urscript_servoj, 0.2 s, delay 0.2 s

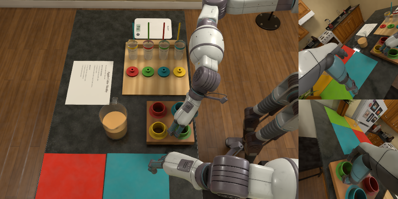R joints 88 2 -90 92 55 -62 45, 572 356 76, 2 -1 -100, 62 78 1, 65, tips 21 16 153, 29 101 154, 6 102 154. L joints -5 99 19 90 110 -62 -18, 598 639 296, 0 -1 -100, -95 32 0, 119, tips 21 14 152, 30 -130 154, 6 -130 154. Torso joints 566. Base. Camera 660 901 1125, 6 -54 -84, -99 -12 1
servoj([1.5444, 0.0262, -1.5729, 1.6014, 0.9595, -1.0867, 0.7824]) # right
rq_move(116) # right
set_thumb([0.021, 0.016, 0.153]) # right
set_index([0.029, 0.101, 0.154]) # right
set_middle([0.006, 0.102, 0.154]) # right
servoj([-0.0794, 1.7360, 0.3334, 1.5625, 1.9259, -1.0778, -0.3109]) # left
rq_move(0) # left
set_thumb([0.021, 0.014, 0.152]) # left
set_index([0.030, -0.130, 0.154]) # left
set_middle([0.006, -0.130, 0.154]) # left
set_torso([0.566])
set_base([0.000, 0.000, 0.0000])

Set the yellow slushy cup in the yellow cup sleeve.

servoj([1.5843, 0.1563, -1.5373, 1.6316, 1.0616, -1.0677, 0.6643]) # right
rq_move(114) # right
set_thumb([0.021, 0.014, 0.153]) # right
set_middle([0.006, 0.101, 0.154]) # right
servoj([-0.0845, 1.7383, 0.3331, 1.5603, 1.9292, -1.0750, -0.3133]) # left
set_base([0.000, 0.000, 0.0003])
